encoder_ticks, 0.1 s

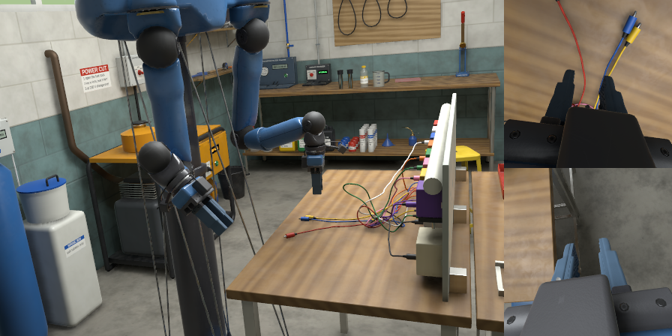R joints 52 -9 129 40 -99 -56, 393 -388 252, 65 20 -73, 30 -95 0, 28. L joints -4 -20 128 0 -109 -152, 301 200 142, -1 0 -100, -41 91 0, 34. Torso joints 841. Base. Camera 1128 -1192 681, -60 76 -27, 80 59 -10
2644,1945,3512,2507,922,1414,28,2001,1818,3508,2048,812,323,34,841,0,0,2048

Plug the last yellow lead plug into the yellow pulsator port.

2642,1941,3517,2505,923,1416,28,2008,1817,3508,2050,814,318,34,841,-1,4,2048
